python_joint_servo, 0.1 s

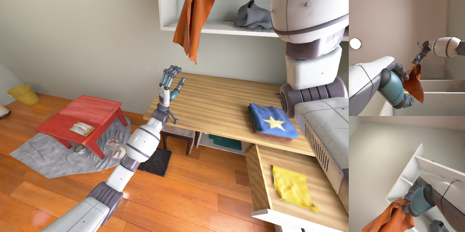R joints 107 26 -27 114 38 -92 32, 763 -86 1415, 61 20 -77, 74 22 64, 0, tips 21 44 154, 29 62 155, 6 59 153. L joints 54 11 -29 90 14 55 21, 756 -27 1084, 57 -62 53, 35 -40 -85, 52, tips 21 -22 153, 30 -94 154, 6 -95 154. Torso joints 400. Base. Head 0 46. Camera 229 0 1352, 69 0 -72, 0 -100 0
right.servo_j([1.869, 0.452, -0.463, 1.987, 0.656, -1.603, 0.558])
right.gripper.move(0.000)
right.move_thumb(0.021, 0.044, 0.154)
right.move_index(0.029, 0.062, 0.155)
right.move_middle(0.006, 0.059, 0.153)
left.servo_j([0.946, 0.187, -0.511, 1.564, 0.247, 0.953, 0.365])
left.gripper.move(0.052)
left.move_thumb(0.021, -0.022, 0.153)
left.move_index(0.030, -0.094, 0.154)
left.move_middle(0.006, -0.095, 0.154)
torso.move(0.400)
base.move(0.000, 0.000, 0.000)
head.move(0.000, 0.804)

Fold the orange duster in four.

right.servo_j([1.888, 0.446, -0.461, 1.980, 0.662, -1.614, 0.558])
right.move_thumb(0.025, 0.078, 0.140)
right.move_index(0.028, 0.041, 0.145)
right.move_middle(0.007, 0.051, 0.149)
left.servo_j([1.022, 0.171, -0.544, 1.500, 0.257, 0.973, 0.434])
left.move_middle(0.006, -0.094, 0.154)
head.move(0.001, 0.804)
